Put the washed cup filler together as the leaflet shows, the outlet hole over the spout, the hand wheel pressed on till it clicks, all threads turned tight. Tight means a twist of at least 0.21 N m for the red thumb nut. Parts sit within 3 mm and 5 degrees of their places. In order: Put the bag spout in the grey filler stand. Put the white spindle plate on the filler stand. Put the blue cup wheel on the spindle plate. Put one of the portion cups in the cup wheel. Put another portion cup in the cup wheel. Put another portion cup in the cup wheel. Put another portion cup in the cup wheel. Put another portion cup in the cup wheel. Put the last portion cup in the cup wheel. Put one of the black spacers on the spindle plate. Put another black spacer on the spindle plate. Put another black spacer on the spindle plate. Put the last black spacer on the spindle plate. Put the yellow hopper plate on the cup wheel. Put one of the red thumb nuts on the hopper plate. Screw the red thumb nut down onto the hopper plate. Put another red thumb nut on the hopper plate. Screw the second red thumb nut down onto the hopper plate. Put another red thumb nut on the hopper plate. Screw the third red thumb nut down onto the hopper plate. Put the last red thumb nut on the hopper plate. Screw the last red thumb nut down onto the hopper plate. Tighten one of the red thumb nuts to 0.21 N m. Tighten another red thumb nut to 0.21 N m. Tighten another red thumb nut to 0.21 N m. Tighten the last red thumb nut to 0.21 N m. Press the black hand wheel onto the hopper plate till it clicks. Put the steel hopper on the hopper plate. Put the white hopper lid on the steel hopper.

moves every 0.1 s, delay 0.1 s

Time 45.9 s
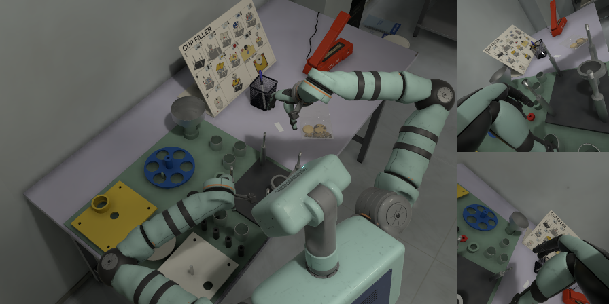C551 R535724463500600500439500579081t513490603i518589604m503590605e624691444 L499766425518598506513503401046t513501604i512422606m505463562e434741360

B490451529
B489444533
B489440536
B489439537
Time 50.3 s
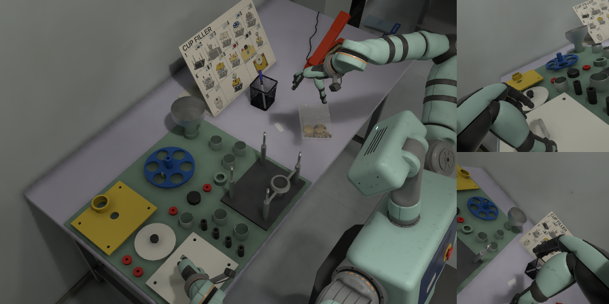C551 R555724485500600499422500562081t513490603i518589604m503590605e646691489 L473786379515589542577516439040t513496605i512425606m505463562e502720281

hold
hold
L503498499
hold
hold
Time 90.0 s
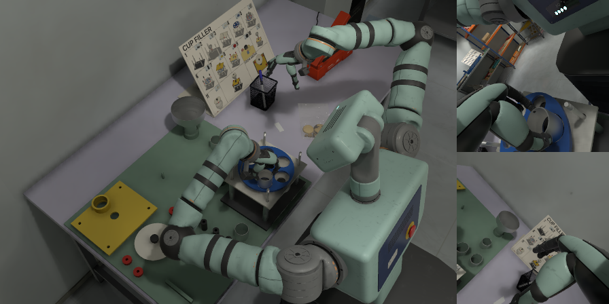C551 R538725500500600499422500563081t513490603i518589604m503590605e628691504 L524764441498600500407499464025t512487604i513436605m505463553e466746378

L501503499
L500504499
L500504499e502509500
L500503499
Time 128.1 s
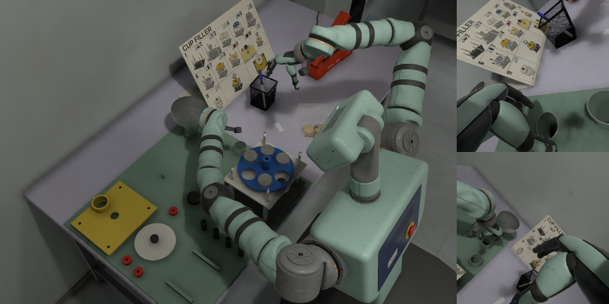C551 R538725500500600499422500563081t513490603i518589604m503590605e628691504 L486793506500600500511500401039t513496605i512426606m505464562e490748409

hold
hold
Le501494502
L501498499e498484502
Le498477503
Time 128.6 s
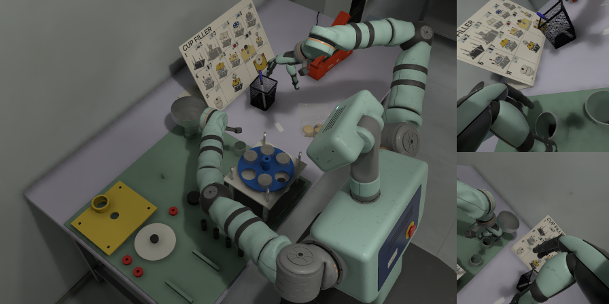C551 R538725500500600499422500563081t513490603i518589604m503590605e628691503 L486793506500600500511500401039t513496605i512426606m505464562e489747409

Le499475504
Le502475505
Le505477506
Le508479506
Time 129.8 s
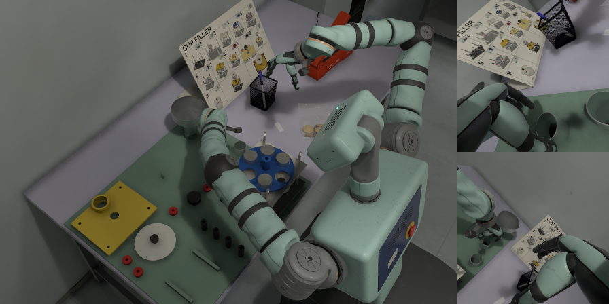C551 R538725500500600499422500563081t513490603i518589604m503590605e628691504 L486793506500600500511500401039t513496605i512426606m505464562e493723414

L501499498
L501501498
L500504498
L500507498
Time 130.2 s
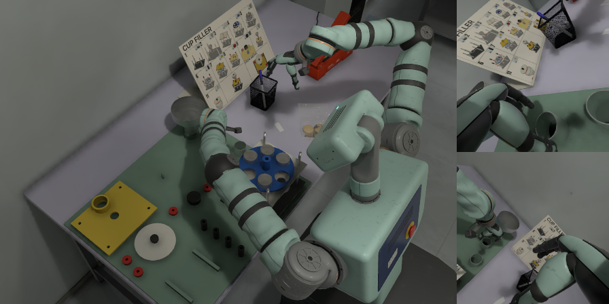C551 R538725500500600499422500563081t513490603i518589604m503590605e628691504 L486793506500600500511500401039t513496605i512426606m505464562e494723414

L501509498
L501509498
L501507498
hold
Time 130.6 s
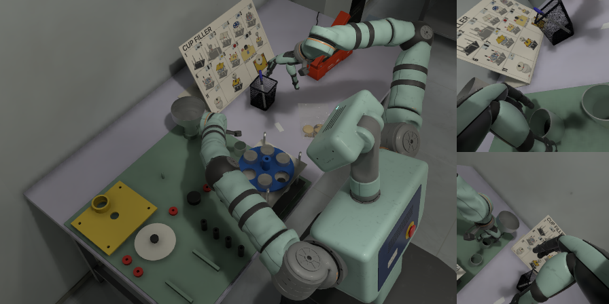C551 R538725500500600499422500563081t513490603i518589604m503590605e628691504 L486798506500600500511500401039t513496605i512426606m505464562e494727414

hold
hold
Lt500497500i500503500
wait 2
Lt500498500i500503500
Lt500498500i500503500
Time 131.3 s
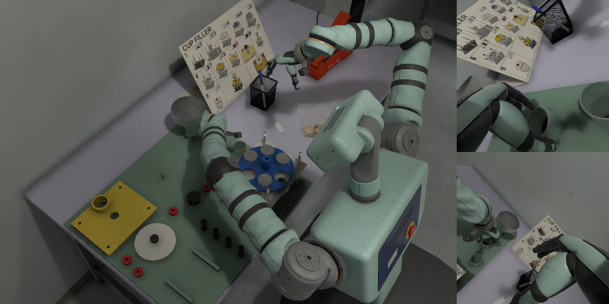C551 R538725500500600499422500563081t513490603i518589604m503590605e628691504 L486799506500600500511500401034t513493605i512429606m505464562e494727414

Lt500498500i500503500
Lt500497500i500504500
Lt500497500i500504500
Lt500497500i500505500
Lt500496500i500506500
Li500500499
Lt500500499i501503500
Lt500496499i501507499
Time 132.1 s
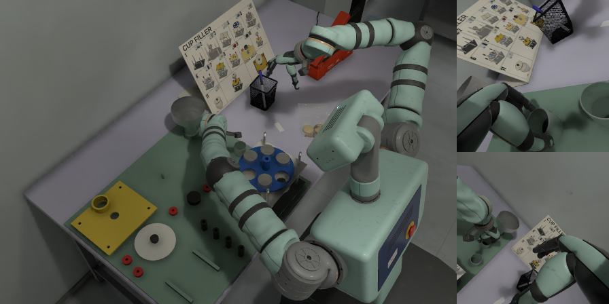C551 R538725500500600499422500563081t513490603i518589604m503590605e628691504 L486799506500600500511500401027t513489605i512435606m505464562e494727414

Lt500492499i501512498m500500498
Lt501489499i501512498m500500497
Lt501488499
L501494497t501487499i501511498m500500497
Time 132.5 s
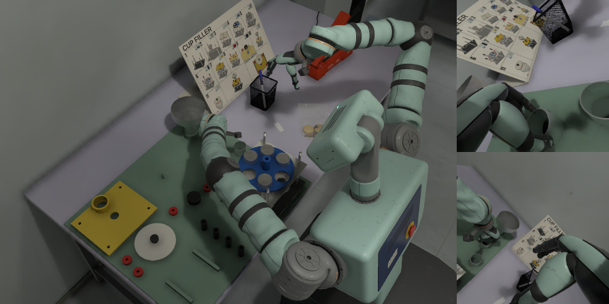C551 R538725500500600499422500563081t513490603i518589604m503590605e628691504 L486799506500600500511500401026t513489604i513438605m506463560e494727414

L501487497m500500497
L502476493500501500500
L506466487500503500500m500500497
L510460480500507500500e488464484
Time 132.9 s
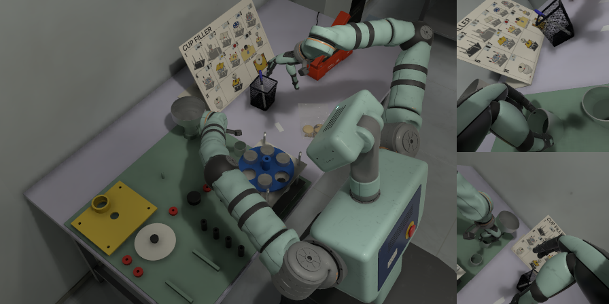C551 R537725500500600499422500563081t513490603i518589604m503590605e628691504 L486794505500600500511500401026t513489605i513438605m506463557e493723413

L513457473500512500500e483465477
L515458468500516500500m500500498e480470472
L516460466500517500500e480475468
L517462464499517499500e480481468
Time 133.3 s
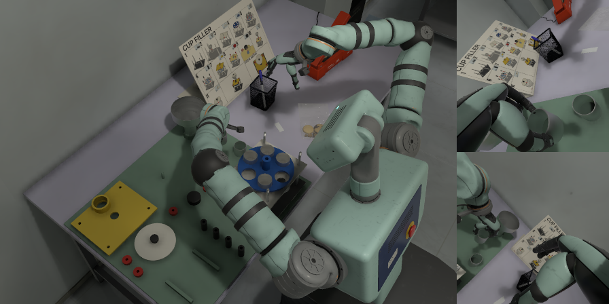C551 R538725500500600499422500563081t513490603i518589604m503590605e628691504 L491777495499600501495501400026t513489605i512438605m506463555e486705403

L518464462499517499500
L519467460499518499500m500499499
L519470458499518499500
L520474457499517499500
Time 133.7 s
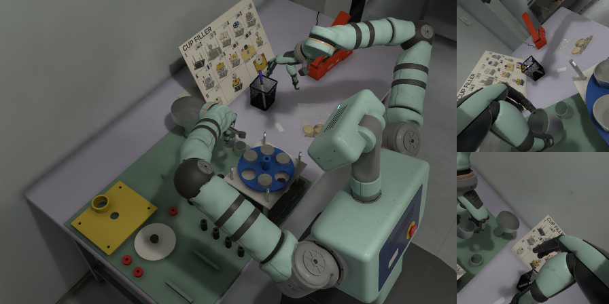C551 R538725500500600499422500562081t513490603i518589604m503590605e628690503 L499762479499600501470501405026t513489605i512438605m506463553e478697387

L521478455499517500500e489495469
L521485456499517500500e491497471
L519494460499515499500e491503477
L515505468499511499500
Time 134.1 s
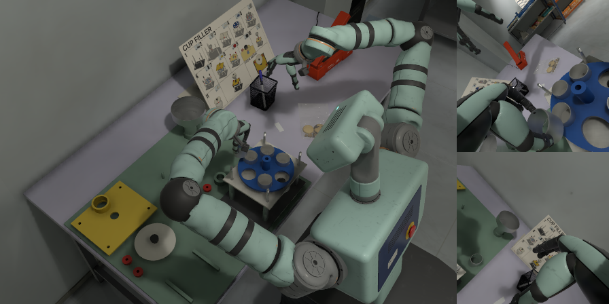C551 R538725500500600499422500563081t513490603i518589604m503590605e628691504 L507753460499600501447501415026t513489605i512438605m506462553e473693373

L511516477499507499500
L507521486
L503518493
L502511497
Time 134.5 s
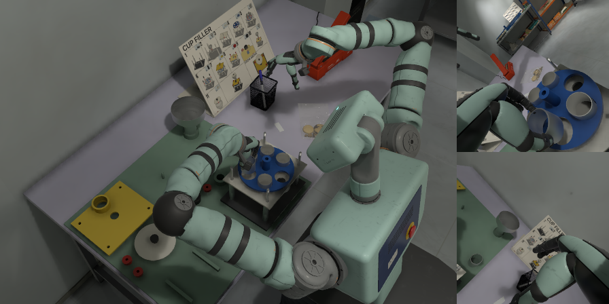C551 R538724500500600499422500563081t513490603i518589604m503590605e628691504 L512759450500600501438501422026t513489605i512438605m506462553e470696367

L501503498
hold
hold
hold
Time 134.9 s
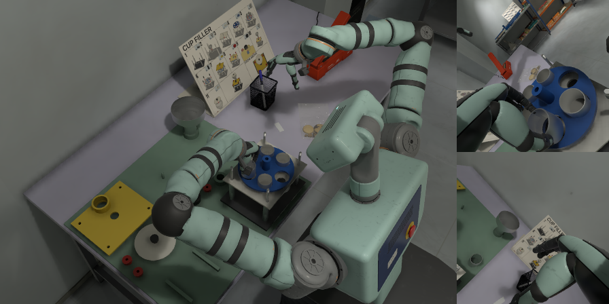C551 R537725500500600499422500563081t513490603i518589604m503590605e628691504 L512762450500600500438500422026t513489605i512438605m506462553e469697368

hold
hold
L500499500
hold
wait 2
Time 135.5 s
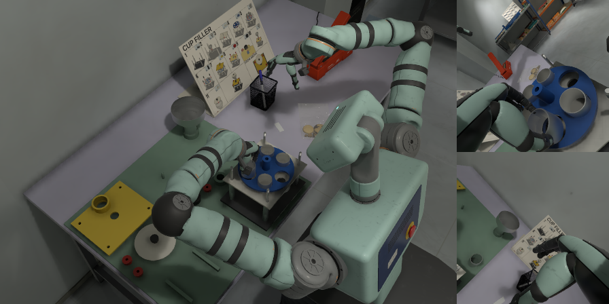C551 R537725500500600499422500563081t513490603i518589604m503590605e628691504 L512763450500600500438500422026t513489605i512438605m506462553e469698368

L501499499
L503500499500500501500
L503501499
L502502499
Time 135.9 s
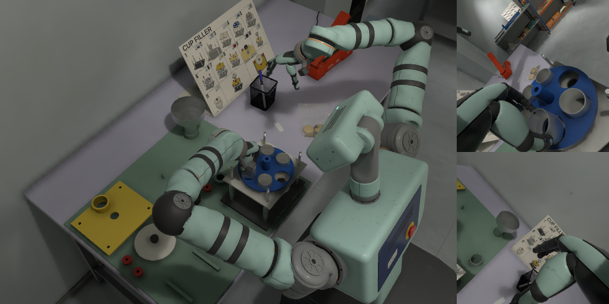C551 R537725500500600499422500563081t513490603i518589604m503590605e628691504 L513763450500600500438500422026t513489605i512438605m506462553e470697368

L501503499
L500504499
L500504499
L501503499
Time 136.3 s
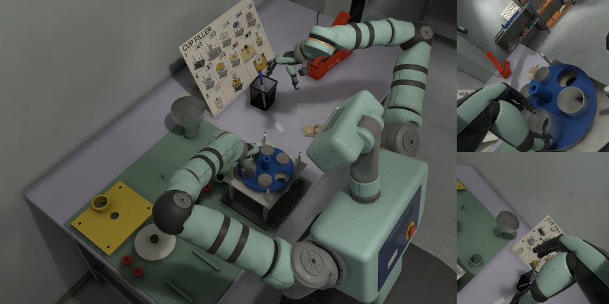C551 R537725500500600499422500563081t513490603i518589604m503590605e628691504 L513765450500600500438500422026t513489605i512438605m506462553e470698369

L501503499
L501504498
L500504498
L500503499
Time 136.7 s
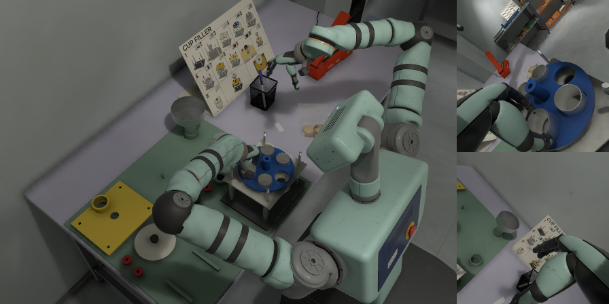C551 R538725500500600499422500563081t513490603i518589604m503590605e628691504 L513767450499600500438500422026t513489605i512438605m506462553e469699370

L501503499
L501503499e501501504
L500502499
hold
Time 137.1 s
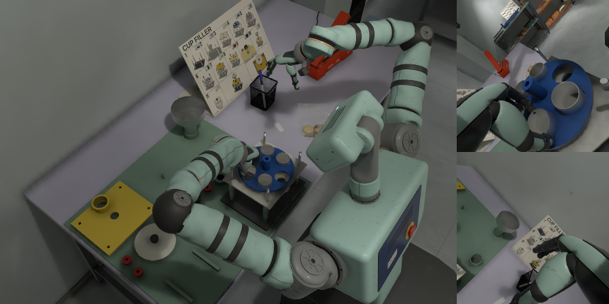C551 R537725500500600499422500563081t513490603i518589604m503590605e628691504 L513769450500600500438500422026t513489605i512438605m506462553e469699371

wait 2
Lt500494499i501506499
Lt500501500i500501500
Li500499500
L501499498t500502500i500499500
Lt500502500i500498500
Lt500503500i500497500
Lt500507500i500490500m500501504
Lt500505500m500501506
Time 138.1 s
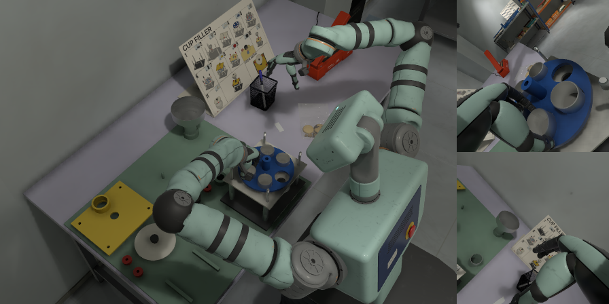C551 R537725500500600499422500563081t513490603i518589604m503590605e628691504 L513770450500600500438500422031t513492605i512435605m506462553e469699371

Lt500503500m500501507
Lm500500505
Lm500500504
hold
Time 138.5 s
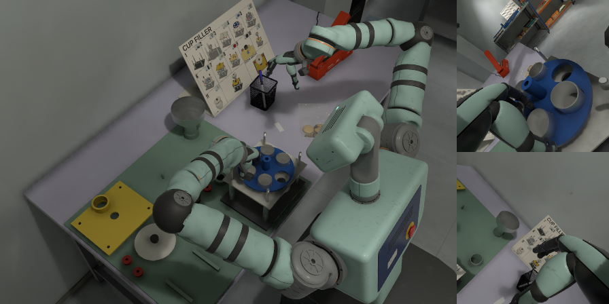C551 R538725500500600499422500563081t513490603i518589604m503590605e628691504 L513770450500600500438500422039t513496605i512426605m506464560e469699371

L500494500
L500485501
L500480506
L499480514
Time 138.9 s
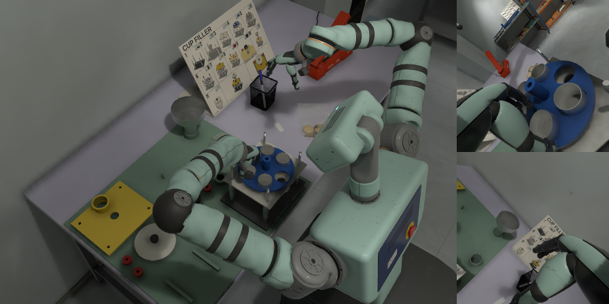C551 R537725500500600499422500563081t513490603i518589604m503590605e628691504 L513767451500600500438500422039t513496605i512426605m506464562e470698370

L497486526
L495496538
L495506544e509516539
L495514546
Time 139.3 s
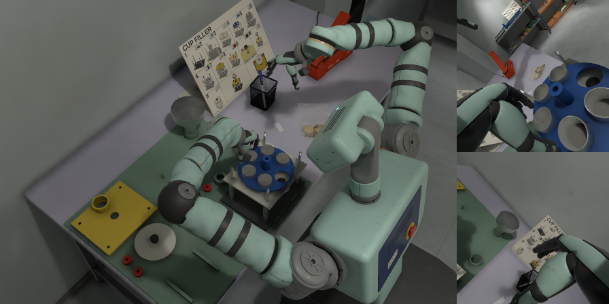C551 R538724500500600499422500563081t513490603i518589604m503590605e628691504 L511762462500600500438499422039t513496605i512426605m506464562e472700378

L494520545
L494525543501500501500
L495530540
L495534538
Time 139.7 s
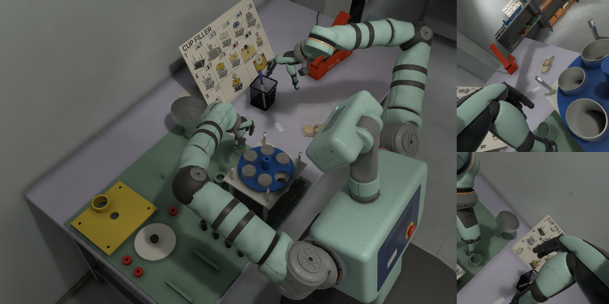C551 R538725500500600499422500563081t513490603i518589604m503590605e628691504 L509770482500600499437499422039t513496605i512426605m506464562e477711396

L496535532
L497536524
L498531515
L499523506
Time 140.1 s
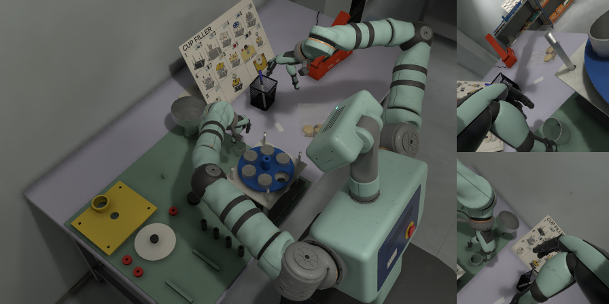C551 R538725500500600499422500563081t513490603i518589604m503590605e628691504 L507786497500600499437499422039t513496605i512426605m506464562e486728409

L500514500
L500505499501500500500
hold
hold
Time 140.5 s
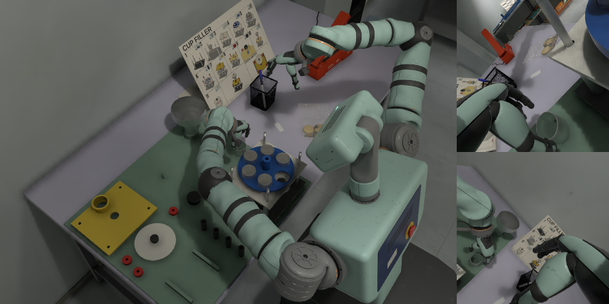C551 R538724500500600499422500563081t513490603i518589604m503590605e628691504 L507793499500600500437500422039t513496605i512426605m506464562e489734411

L501498498
hold
hold
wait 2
L500498497
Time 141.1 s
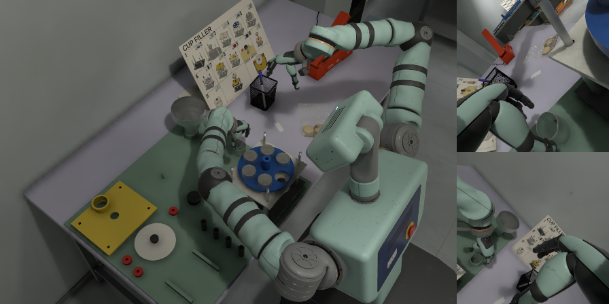C551 R538725500500600499422500563081t513490603i518589604m503590605e628691504 L507793499500600500437500422039t513496605i512426605m506464562e489734411

hold
hold
hold
L501501499
L501504499
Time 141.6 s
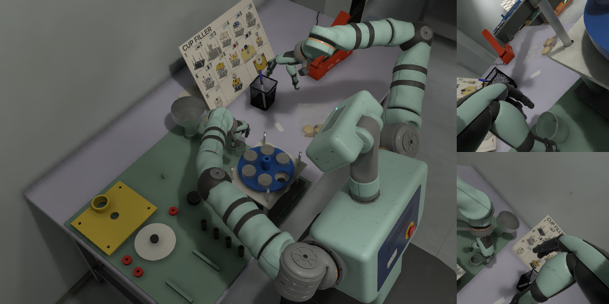C551 R538725500500600499422500563081t513490603i518589604m503590605e628691504 L507793499500600500437500422039t513496605i512426605m506464562e488734411

L501507499
L501509498
L500509498
L500507498
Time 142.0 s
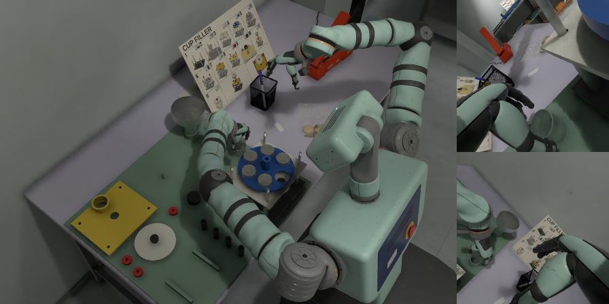C551 R538725500500600499422500563081t513490603i518589604m503590605e628691504 L507797499500600500437500422039t513496605i512426605m506464562e489736411

hold
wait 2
Lt500496500i500505500
hold
Lt500496500i500505500
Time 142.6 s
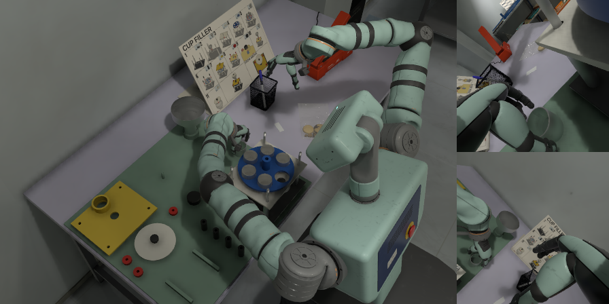C551 R538725500500600499422500563081t513490603i518589604m503590605e628691504 L507799499500600500437500422038t513496605i512426605m506464562e490738411

Lt500496500i500505500
Li500505500
Lt500497500i500505500
Lt500496500i500505500
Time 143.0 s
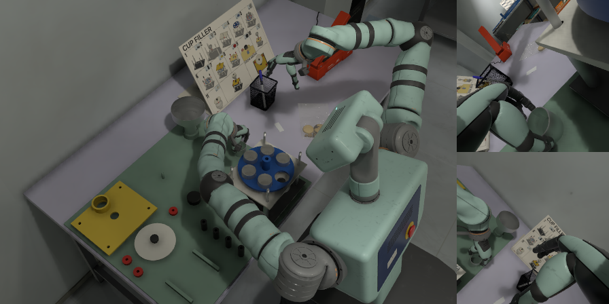C551 R538725500500600499422500563081t513490603i518589604m503590605e628691504 L507799499500600500437500422030t513491605i512433605m506464562e490738411

Lt500496500i501500500
Lt499500500i500499500
Lt500497500i501505500
Lt501493499i501510499m500500498
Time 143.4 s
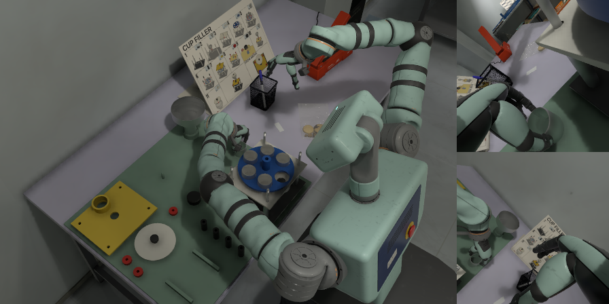C551 R538725500500600499422500563081t513490603i518589604m503590605e628691504 L507799499500600500437500422028t513489605i513434605m506464562e490738411

Lt501489499i501513498m500500497
L501494498i501511498
L501487498t501488499i501512498m500500497
L501476497m500500497
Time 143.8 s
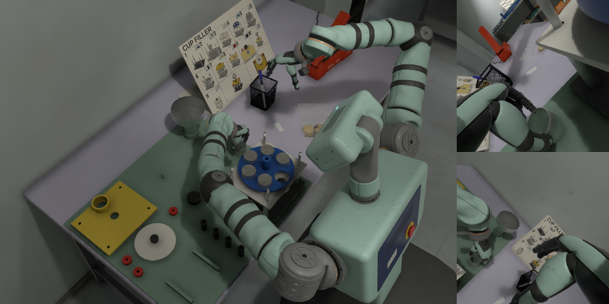C551 R538725500500600499422500563081t513490603i518589604m503590605e628691504 L507798499500600500437500422026t513488605i513437605m506464560e489737411

L502464496
L503456494t500488498m500500497
L505451490e495468493
L507449487
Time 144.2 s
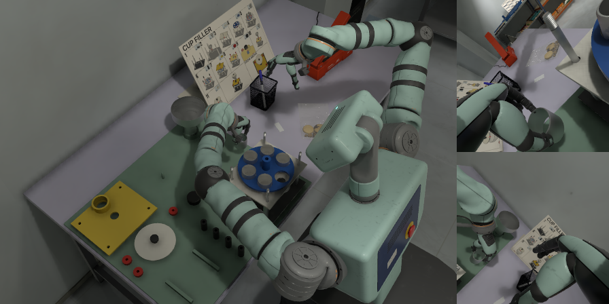C551 R538725500500600499422500563081t513490603i518589604m503590605e628691504 L507785498500600500437500422025t513488605i513437605m506464556e487729409

L510449483m500500498
L512452479
L513454476e494467484
L515457473m500499499
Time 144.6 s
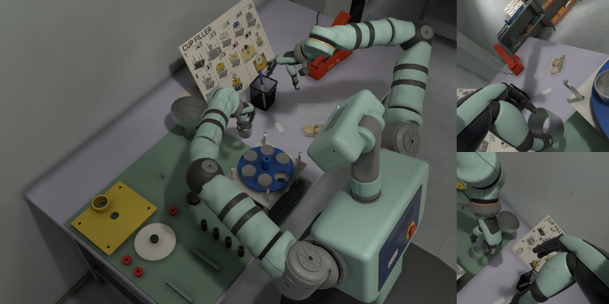C551 R538725500500600499422500562081t513490603i518589604m503590605e628691503 L511763491499600500438500422025t512488604i513437605m506464554e483713403

L518460469
L520464465
L522469462
L524476459e498474473
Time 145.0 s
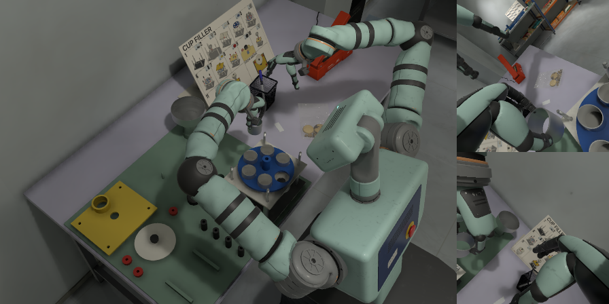C551 R538725500500600499422500563081t513490603i518589604m503590605e628691504 L519747479499600501438500422026t512488604i513437605m506463553e480699392

L525484457e499476472
L525495457e498482474
L524507459
L521520464
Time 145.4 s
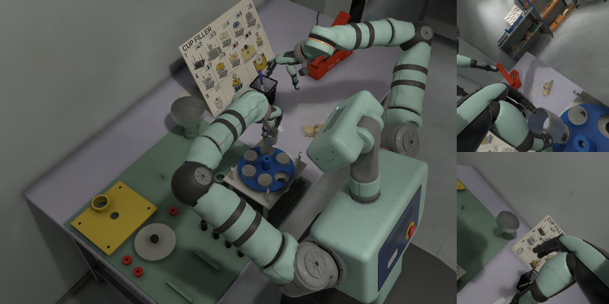C551 R538725500500600499422500563081t513490603i518589604m503590605e628691504 L529740461499600501438500422026t512488604i513437605m506463553e479688379

L516532471
L511536480t502488499
L507534488e501504508
L504527493e502503509
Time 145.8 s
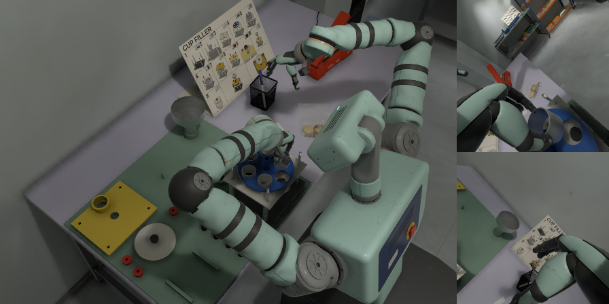C551 R538725500500600499422500563081t513490603i518589604m503590605e628691504 L536753448500600500438500422026t512488604i513437605m506463553e479686376

L502517496
L501509498
hold
hold
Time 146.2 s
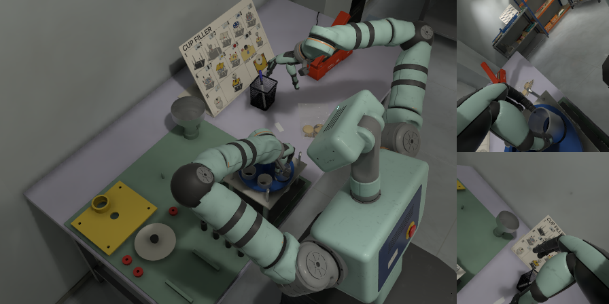C551 R538725500500600499422500563081t513490603i518589604m503590605e628691504 L537762447500600500437500422026t513488605i513437605m506463553e480687378

hold
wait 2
L501499499
hold
hold
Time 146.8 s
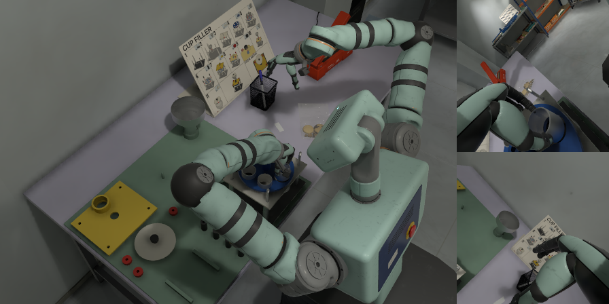C551 R538725500500600499422500563081t513490603i518589604m503590605e628691504 L537762447500600500437500422026t513488605i513437605m506463553e480687379

hold
L500499499
L500500499
L501502499
L501503499
L501503498
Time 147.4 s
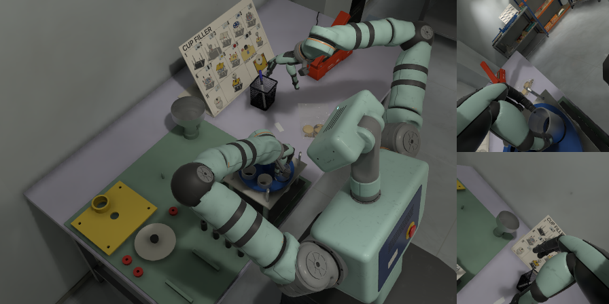C551 R538725500500600499422500563081t513490603i518589604m503590605e628691504 L537763447500600500437500422026t513488605i513437605m506463553e480687379

L500503498
L500504498
L500504499
L501503499
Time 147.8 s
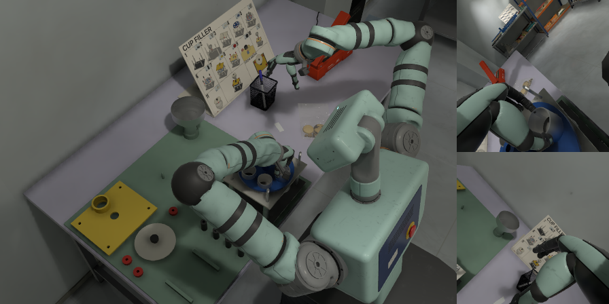C551 R538725500500600499422500563081t513490603i518589604m503590605e628691504 L537765447500600500437500422026t513488605i513437605m506463553e480688380

L501503498
L501504498
L500504499
L500503499
